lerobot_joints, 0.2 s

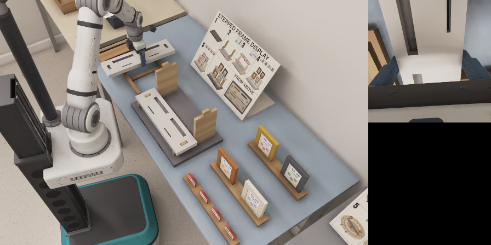R joints -57 33 108 0 39 43, 340 428 70, 0 0 -100, 24 -97 0, 96. Torso joints 510. Base. Camera 205 -872 1252, 16 58 -80, 96 -27 0
{"j1.pos": -56.8, "j2.pos": 32.7, "j3.pos": 108.2, "j4.pos": -0.1, "j5.pos": 39.0, "j6.pos": 43.2, "grip.pos": 87, "t1.pos": 510.4, "forward.pos": 0.0, "left.pos": 0.0, "turn_left.pos": 0.0}

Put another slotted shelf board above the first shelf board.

{"j1.pos": -54.7, "j2.pos": 26.8, "j3.pos": 109.1, "j4.pos": -0.1, "j5.pos": 43.9, "j6.pos": 48.6, "grip.pos": 73, "t1.pos": 510.5, "forward.pos": 0.0, "left.pos": 0.0, "turn_left.pos": 0.0}
